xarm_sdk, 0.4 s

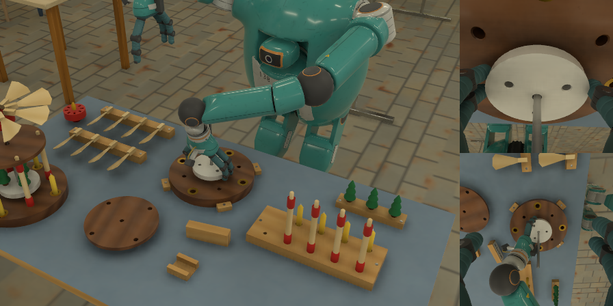R 467 -207 1133, -1 4 -100, -100 -5 0, 115, tips 0 -67 146, 12 65 146, -12 65 147. L 471 -38 812, -31 -2 -95, 6 -100 1, 99, tips 0 60 145, 12 -54 147, -12 -58 147. Base. Camera 1420 624 1709, -68 -43 -59, -53 85 0
right.set_servo_cartesian([467.4, -207.2, 1133.4, 179.7, 2.2, -87.4])
right.set_gripper_position(773)
right.move_thumb(0.0, -66.7, 145.8)
right.move_index(11.5, 65.1, 146.4)
right.move_middle(-11.5, 64.9, 146.6)
left.set_servo_cartesian([470.9, -37.8, 812.3, 179.7, 18.3, 3.2])
left.set_gripper_position(667)
left.move_thumb(0.0, 60.1, 145.4)
left.move_index(11.5, -53.5, 146.7)
left.move_middle(-11.5, -58.4, 146.9)
base.move(0.0, 0.0, 0.0)

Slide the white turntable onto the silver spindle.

right.set_servo_cartesian([467.4, -207.2, 1133.5, 179.7, 2.2, -87.4])
right.set_gripper_position(779)
right.move_thumb(0.0, -67.6, 146.1)
right.move_index(11.5, 65.5, 146.3)
right.move_middle(-11.5, 65.0, 146.2)
left.set_servo_cartesian([470.7, -37.8, 811.5, 179.7, 18.2, 3.2])
left.set_gripper_position(738)
left.move_thumb(0.0, 66.7, 145.1)
left.move_index(11.5, -62.1, 146.9)
left.move_middle(-11.5, -65.2, 147.1)
base.move(0.2, 0.0, 0.0)
